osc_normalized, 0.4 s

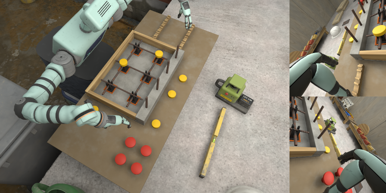R 589 -375 362, 0 0 -100, 82 57 -1, 81, tips 13 -11 103, 18 90 104, 3 89 106. L 588 346 362, -1 0 -100, -82 57 1, 81, tips 13 11 103, 17 -86 105, 3 -90 105. Base. Camera 843 -592 1217, -22 41 -88, 88 48 0

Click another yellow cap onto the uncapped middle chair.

[-0.051, 0.017, -0.017, 0.000, 0.000, 0.000, -0.84, 0.000, 0.063, 0.008, -0.004, -0.059, 0.013, -0.001, -0.046, 0.002, 0.031, -0.043, -0.010, 0.000, 0.001, -0.042, -0.90, -0.002, -0.044, 0.004, 0.000, 0.042, 0.009, -0.001, 0.054, -0.001, -0.002, 0.000, 0.000]
